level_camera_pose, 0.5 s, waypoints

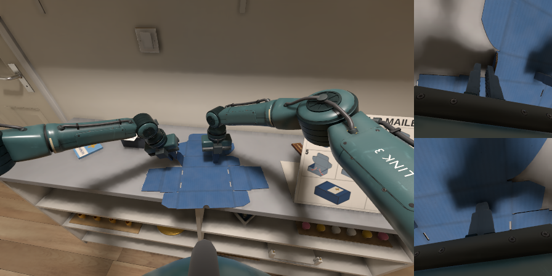R 36 474 452, 0 100 0, 100 0 9, 0. L -137 448 444, 23 93 30, 97 -25 3, 10. Base. Camera 489, 0 62 79, 100 0 0
R509618363500600500600500509000 L466612361523593530597475503010 B500500500

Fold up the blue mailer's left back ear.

R509619363500600500600500509000 L475619363499600504600501502034
